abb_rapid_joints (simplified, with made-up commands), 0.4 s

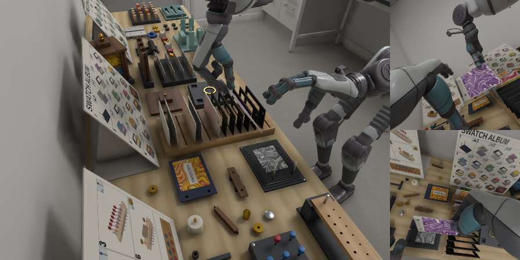R joints 112 13 -65 63 71 -98 76, 879 52 227, -41 39 -82, 76 -35 -55, 0, tips 21 49 153, 25 66 155, 9 56 78. L joints 59 49 -33 124 3 -49 54, 788 194 206, 72 -14 -68, -67 11 -73, 119, tips 21 23 146, 30 -138 149, 6 -140 149. Torso joints 410. Base. Camera 1245 590 650, -33 -66 -67, -89 45 -1
T_ROB_R: MoveAbsJ [112.3,13.3,-64.7,63.0,71.2,-98.1,75.9], v10, fine, tool0;
T_ROB_R: g_MoveTo 0.0;
T_ROB_R: Set_thumb [21.0,49.2,152.8];
T_ROB_R: Set_index [24.8,66.2,155.0];
T_ROB_R: Set_middle [8.8,56.3,78.3];
T_ROB_L: MoveAbsJ [59.3,48.9,-32.6,124.3,2.7,-48.8,54.3], v10, fine, tool0;
T_ROB_L: g_MoveTo 119.0;
T_ROB_L: Set_thumb [21.2,23.2,146.4];
T_ROB_L: Set_index [29.7,-138.4,148.5];
T_ROB_L: Set_middle [5.8,-139.6,149.5];
Set_torso [410.3];
Set_base [0.0,0.0,0.0];

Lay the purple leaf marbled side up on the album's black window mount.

T_ROB_R: MoveAbsJ [112.5,8.7,-65.5,62.0,70.4,-98.2,79.3], v150, fine, tool0;
T_ROB_R: g_MoveTo 0.6;
T_ROB_R: Set_thumb [23.9,66.3,146.7];
T_ROB_R: Set_index [27.7,48.8,148.2];
T_ROB_R: Set_middle [8.8,56.3,78.2];
T_ROB_L: MoveAbsJ [56.2,41.3,-31.5,120.1,-11.8,-42.3,56.1], v100, fine, tool0;
T_ROB_L: Set_thumb [21.2,23.7,146.7];
T_ROB_L: Set_index [29.6,-138.4,148.5];
T_ROB_L: Set_middle [5.8,-139.7,149.4];
Set_base [0.0,-0.2,0.0];
